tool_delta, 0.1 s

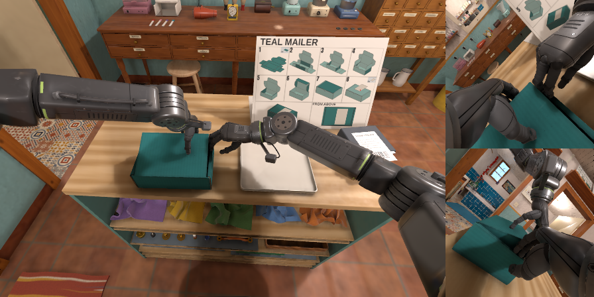R -16 480 402, -54 84 7, -83 -55 10, 21, tips 12 22 105, 20 56 106, 5 57 106, -8 34 55, -18 33 50. L -91 456 408, -2 99 -13, -12 -13 -98, 61, tips 12 -2 104, 18 -74 105, 3 -75 105, -11 -74 102, -23 -74 92. Base. Head 0 50. Camera 1380, 0 77 64, 100 0 0

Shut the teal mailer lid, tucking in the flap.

R500498508502501500498t500500500i500501500m500496499r500500499l500500499 L497478501513500500488t501495501i500501500m500500500r500498500l500496499 B500500500
